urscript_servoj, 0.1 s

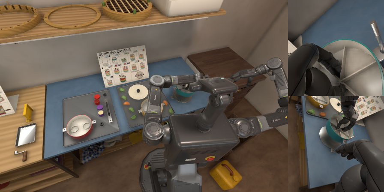R joints 121 85 -92 89 125 -96 -56, 371 -446 271, 0 0 -100, 34 94 0, 96, tips 15 -12 123, 21 106 124, 4 106 125, -13 107 122, -28 104 102. L joints 95 -8 -93 76 54 -90 98, 516 -137 111, 2 -2 -100, -97 -22 -1, 25, tips 14 -24 125, 23 -63 126, 6 -65 126, -10 -43 56, -22 -42 51. Torso joints 261. Base. Camera -262 324 985, 62 -10 -78, -9 -99 5
servoj([2.1035, 1.4813, -1.6005, 1.5532, 2.1887, -1.6806, -0.9801]) # right
rq_move(0) # right
set_thumb([0.015, -0.012, 0.123]) # right
set_index([0.021, 0.106, 0.124]) # right
set_middle([0.004, 0.106, 0.125]) # right
set_ring([-0.013, 0.107, 0.122]) # right
set_little([-0.028, 0.104, 0.102]) # right
servoj([1.6499, -0.1375, -1.6286, 1.3179, 0.9406, -1.5771, 1.7039]) # left
rq_move(188) # left
set_thumb([0.014, -0.024, 0.125]) # left
set_index([0.023, -0.063, 0.126]) # left
set_middle([0.006, -0.065, 0.126]) # left
set_ring([-0.010, -0.043, 0.056]) # left
set_little([-0.022, -0.042, 0.051]) # left
set_torso([0.261])
set_base([0.000, 0.000, 0.0000])

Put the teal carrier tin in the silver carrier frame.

servoj([1.6404, -0.1379, -1.6344, 1.3166, 0.9330, -1.5711, 1.7073]) # left
rq_move(227) # left
set_thumb([0.016, -0.047, 0.118]) # left
set_index([0.023, -0.054, 0.123]) # left
set_middle([0.005, -0.052, 0.121]) # left
set_ring([-0.011, -0.042, 0.056]) # left
set_base([0.000, 0.000, -0.0001])
